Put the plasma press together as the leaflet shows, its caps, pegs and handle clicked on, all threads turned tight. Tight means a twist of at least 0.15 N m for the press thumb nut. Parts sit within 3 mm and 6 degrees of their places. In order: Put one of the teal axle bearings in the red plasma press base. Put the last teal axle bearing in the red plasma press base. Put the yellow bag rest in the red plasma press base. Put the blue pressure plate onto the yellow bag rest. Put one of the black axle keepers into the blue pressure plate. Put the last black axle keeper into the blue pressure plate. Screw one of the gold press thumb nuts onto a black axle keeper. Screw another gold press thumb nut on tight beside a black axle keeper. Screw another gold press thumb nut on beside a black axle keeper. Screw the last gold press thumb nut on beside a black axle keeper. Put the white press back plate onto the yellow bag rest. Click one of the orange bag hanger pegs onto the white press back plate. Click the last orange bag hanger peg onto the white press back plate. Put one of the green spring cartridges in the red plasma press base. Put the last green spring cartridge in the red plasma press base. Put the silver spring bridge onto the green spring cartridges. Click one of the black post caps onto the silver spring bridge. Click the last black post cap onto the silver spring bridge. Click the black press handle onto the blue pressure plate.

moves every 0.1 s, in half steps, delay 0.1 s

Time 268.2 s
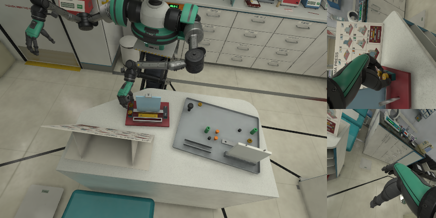C556 R343662454500600500455500411096t515488623i521606624m504606625r487607622l472604602e375670534 L462704391536583458573503569019t525479625i515434625m506457574r490460566l479461559e545643419

L556504516t487488498
L529504522t492492498
L496500512t500501501
L479498512t503504501
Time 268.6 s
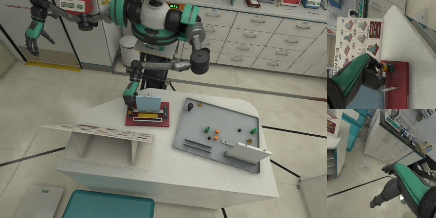C556 R343662452500600500455500411096t515488623i521606624m504606625r487607622l472604602e375670533 L469705392536583458572504569009t511469623i515432625m506457574r490460566l479461559e551642419

L476498514i500501500
L479500519i500503500
L487500523t501504500i501502499
L495498525
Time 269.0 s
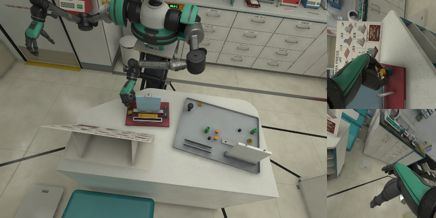C556 R343663453500600500455500411096t515488623i521606624m504606625r487607622l472604602e375670534 L464705395537583457572503569015t515473624i514429626m506457574r490460566l479461559e547643419

L498498523
L492500506i501506499
L484500487e483494499
L490500478i500502500
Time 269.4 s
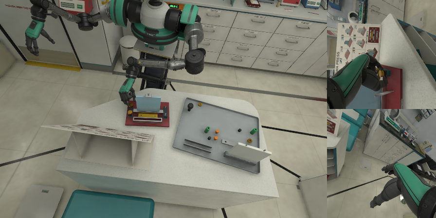C556 R343662453500600500455500411096t515488623i521606624m504606625r487607622l472604602e375670534 L463705397537583457572503569017t515476624i516431625m506457574r490460566l479461559e545644419

L503498479i499499500
L511498483
L509498489
hold
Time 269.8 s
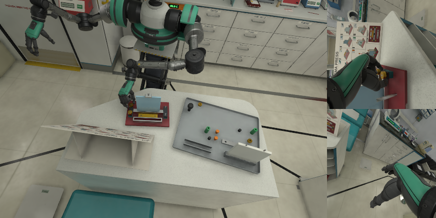C556 R343662453500600500455500411096t515488623i521606624m504606625r487607622l472604602e375670534 L463705393537583458572503569017t515476624i515431625m506457574r490460566l479461559e545642419

L502498499
hold
hold
L502500499
L503500498500498500500t500498500i500501500
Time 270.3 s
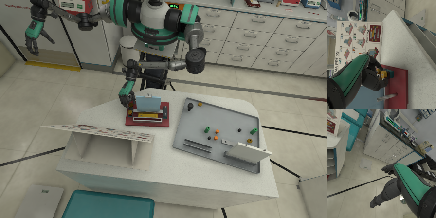C556 R343662453500600500455500411096t515488623i521606624m504606625r487607622l472604602e375670534 L463705392537583457573503569017t515476624i515431625m506457574r490460566l479461559e546642419

L504502499t500496500i500507500
Li501508500
Lt500496500i500504500
L500500500500502500500t500497500i500499500
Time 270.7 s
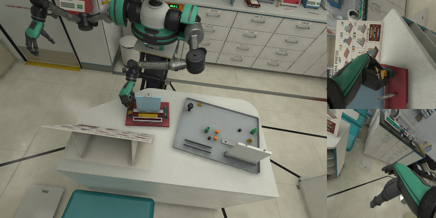C556 R343662453500600500455500411096t515488623i521606624m504606625r487607622l472604602e375670534 L464705392537583458572503569012t515473624i515435625m506457574r490460566l479461559e546643419

L501500502500514500500t500497500
L502500503500526500500t500495499i500506499
L504500502500534500500t502484495i503519494m500500497r500500498l500500498
L504500502500536500500t503473489i505528488r500500497
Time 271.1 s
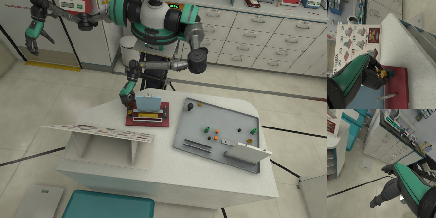C556 R343662453500600500455500411096t515488623i521606624m504606625r487607622l472604602e375670534 L464705392533583454579503562010t515471624i515435625m506457574r490460566l479461559e550642419

L504500502500536500500t503471488i506530486m500500497r500500497l501500497e544486504
L504500502501536502500i506531486m500500497r500500497
L504500502501538502500t500472489m500500497r500500497l501499498
L502500503500538500500t498473489m500500497r500500497l500499498
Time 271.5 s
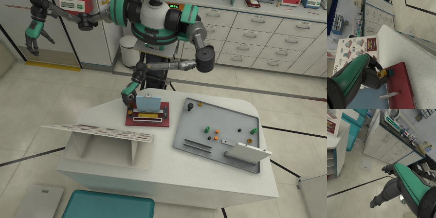C556 R343662453500600500455500411096t515488623i521606624m504606625r487607622l472604602e375670534 L465705392519582447592503539006t519468623i515437625m506457571r490460562l479461556e559640420

L501500502500538500500t497475490i506531486m500500497r500500497l500500498
L501500502501538502500t496477491i506531487m500500497l500500498
L501500504501534502500t495478491i505529487m500500497r500499498l500499498e524480508
L501498509501528502500t499480493i505526489m500500497l500499498
